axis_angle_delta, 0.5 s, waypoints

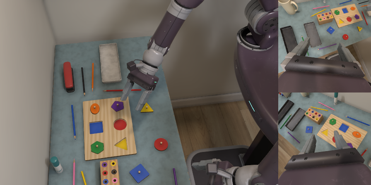R 521 -58 197, 48 50 -72, 70 -72 -3, 61. L 375 272 238, 60 -31 -73, -46 -89 0, 94. Camera 557 564 1072, -6 -60 -80, -99 11 -1

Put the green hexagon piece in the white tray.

right position: 12.2 6.6 -9.7; rotation: 0.38 -0.65 -0.67 14.4; gripper: 5.5
left position: 0.0 0.0 0.0; rotation: -0.58 -0.16 -0.80 0.1
